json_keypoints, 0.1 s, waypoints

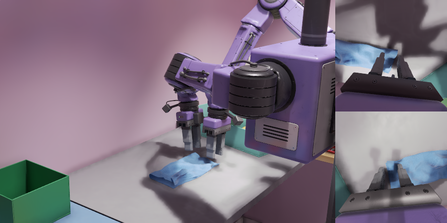R 392 -111 44, 0 5 -100, 0 100 5, 37. L 484 -112 45, -20 5 -98, 1 -100 -5, 37. Base. Camera -424 1126 625, 61 -74 -29, -77 -64 2
{"right": {"points": [392.3, -117.5, 163.8, 391.8, -139.8, 42.5, 391.7, -83.0, 45.4]}, "left": {"points": [507.2, -118.6, 162.1, 483.8, -140.6, 43.1, 483.3, -84.0, 46.2]}, "base": [0.0, 0.0, 0.000]}

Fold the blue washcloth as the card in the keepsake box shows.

{"right": {"points": [392.0, -117.0, 152.6, 391.7, -139.0, 31.3, 391.2, -82.2, 34.3]}, "left": {"points": [506.7, -119.9, 151.0, 483.3, -141.9, 31.9, 482.8, -85.3, 35.1]}, "base": [0.0, 0.0, -0.001]}
